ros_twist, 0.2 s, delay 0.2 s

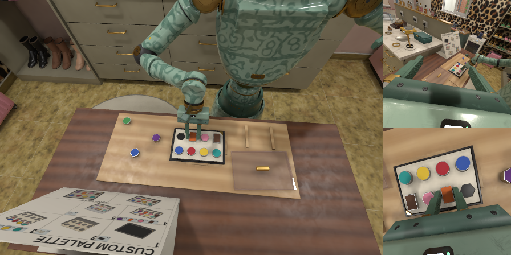R 441 -261 835, 41 0 -91, 0 -100 0, 31. L 402 207 1197, 54 -81 -22, -83 -55 -2, 110. Base. Camera 782 -223 1484, -50 -6 -86, -9 100 -2

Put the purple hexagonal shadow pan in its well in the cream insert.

right_twist: {linear: {x: -0.001, y: -0.015, z: 0.095}, angular: {x: 0.00, y: 0.01, z: -0.09}}
right_gripper: {position: 0.045}
left_twist: {linear: {x: 0.000, y: 0.000, z: 0.000}, angular: {x: 0.00, y: 0.00, z: 0.00}}
left_gripper: {position: 0.110}
cmd_vel: {linear: {x: 0.000, y: 0.000}, angular: {z: 0.00}}
